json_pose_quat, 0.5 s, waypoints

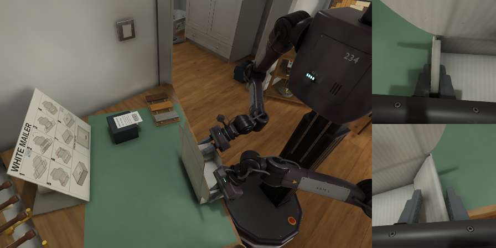R 444 -158 832, 83 -16 -54, -28 -95 -15, 37. L 508 35 806, 54 -9 -84, -16 -99 0, 9. Base. Camera 790 290 1529, -36 -61 -70, -89 46 6
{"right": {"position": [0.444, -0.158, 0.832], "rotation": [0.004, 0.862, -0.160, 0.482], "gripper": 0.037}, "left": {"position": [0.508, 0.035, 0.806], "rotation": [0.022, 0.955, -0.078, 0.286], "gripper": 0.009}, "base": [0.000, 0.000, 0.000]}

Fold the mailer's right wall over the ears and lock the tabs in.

{"right": {"position": [0.469, -0.159, 0.814], "rotation": [0.033, 0.940, -0.093, 0.326], "gripper": 0.036}, "left": {"position": [0.507, 0.032, 0.804], "rotation": [0.027, 0.952, -0.087, 0.292], "gripper": 0.007}}
